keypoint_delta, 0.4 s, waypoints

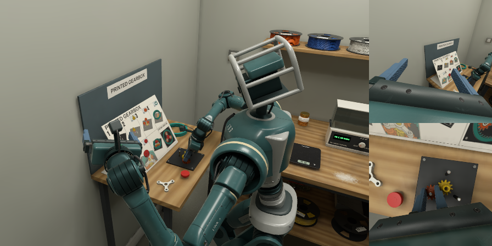R 29 796 1133, -39 92 2, 6 0 100, 21. L -193 381 636, -39 7 92, 90 24 36, 110. Base. Camera 1653, 1 47 88, 100 -3 0

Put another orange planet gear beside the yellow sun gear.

R507460519498501491501501513 B500500500
